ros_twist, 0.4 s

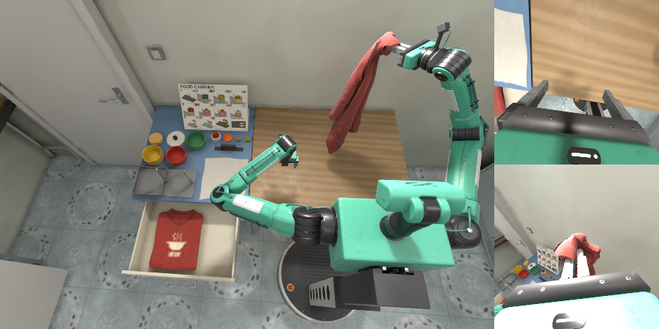R 644 -21 968, 78 55 -30, 57 -82 0, 4. L 464 310 378, 0 0 -100, 0 -100 0, 110. Base. Camera -167 405 1625, 45 7 -89, 6 -100 -5

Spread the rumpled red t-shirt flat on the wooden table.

right_twist: {linear: {x: 0.002, y: -0.001, z: 0.002}, angular: {x: -0.01, y: -0.01, z: 0.00}}
right_gripper: {position: 0.000}
left_twist: {linear: {x: 0.000, y: 0.000, z: -0.001}, angular: {x: 0.00, y: 0.00, z: 0.00}}
left_gripper: {position: 0.110}
cmd_vel: {linear: {x: 0.000, y: 0.000}, angular: {z: 0.000}}
